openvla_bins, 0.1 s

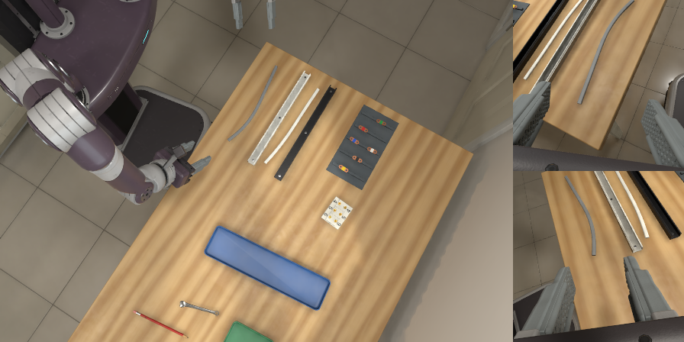R -156 -45 1168, 52 -36 77, 73 65 -19, 52. L -4 -434 1302, 8 87 48, -92 -12 38, 94. Base. Camera 1318, -1 -23 -97

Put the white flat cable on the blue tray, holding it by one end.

144 130 134 128 125 127 140 128 128 128 128 128 128 255 128 128 128
